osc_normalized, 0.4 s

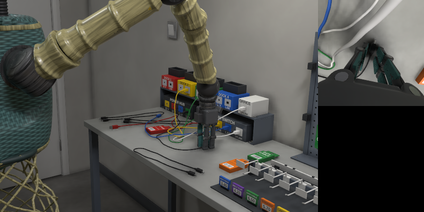R 684 -381 821, 0 0 -100, -17 -99 0, 26. Base. Camera -366 -1544 1413, 56 79 -27, 82 -58 0

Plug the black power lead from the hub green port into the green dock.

[0.000, 0.000, 0.000, 0.000, 0.000, 0.000, 1.00, 0.000, 0.000, 0.000]
